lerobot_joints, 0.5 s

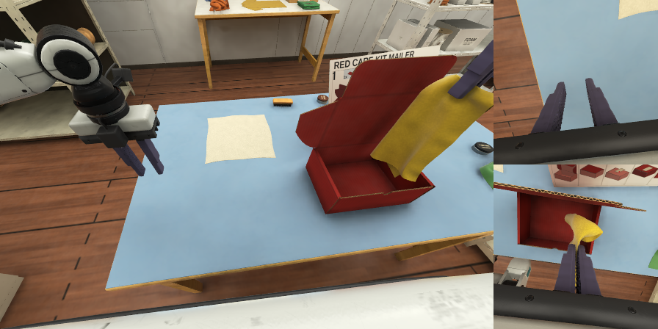R joints 131 66 -103 86 -75 115 -161, 419 -437 313, 0 1 -100, 4 -100 -1, 3. L joints 94 48 -89 108 94 -93 63, 438 207 128, 0 0 -100, 4 -100 0, 35. Torso joints 326. Base. Head -6 52. Camera 145 -7 488, 62 -6 -78, -10 -100 0
{"right_j1.pos": 130.6, "right_j2.pos": 66.4, "right_j3.pos": -103.0, "right_j4.pos": 86.0, "right_j5.pos": -74.9, "right_j6.pos": 115.1, "right_j7.pos": -160.8, "right_grip.pos": 3, "left_j1.pos": 94.3, "left_j2.pos": 47.8, "left_j3.pos": -88.6, "left_j4.pos": 108.2, "left_j5.pos": 94.0, "left_j6.pos": -93.4, "left_j7.pos": 62.7, "left_grip.pos": 27, "t1.pos": 325.5, "forward.pos": 0.0, "left.pos": 0.0, "turn_left.pos": 0.0, "pan.pos": -5.6, "tilt.pos": 51.7}

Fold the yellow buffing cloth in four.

{"right_j1.pos": 130.3, "right_j2.pos": 66.9, "right_j3.pos": -103.0, "right_j4.pos": 84.8, "right_j5.pos": -76.3, "right_j6.pos": 115.4, "right_j7.pos": -162.8, "right_grip.pos": 2, "left_j1.pos": 94.2, "left_j2.pos": 47.8, "left_j3.pos": -88.6, "left_j4.pos": 108.1, "left_j5.pos": 94.0, "left_j6.pos": -93.4, "left_j7.pos": 62.7, "left_grip.pos": 27, "t1.pos": 325.4, "forward.pos": -0.1, "left.pos": 0.0, "turn_left.pos": 0.0, "pan.pos": -5.6, "tilt.pos": 51.7}
